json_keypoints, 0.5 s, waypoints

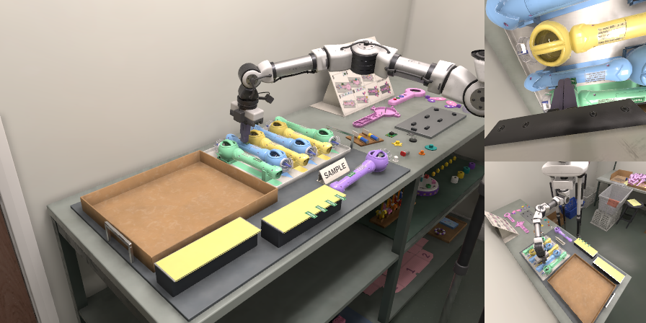R 932 -16 79, 10 -6 -99, -86 50 -12, 0. Base. Camera 579 1234 663, 25 -85 -46, -96 -28 0
{"arm": {"points": [920.2, -7.9, 198.0, 940.5, -20.6, 79.9, 923.3, -10.7, 77.6]}, "base": [0.0, 0.0, 0.000]}

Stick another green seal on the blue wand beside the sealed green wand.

{"arm": {"points": [921.2, -7.8, 195.2, 941.6, -20.7, 77.3, 924.2, -10.6, 74.9]}}
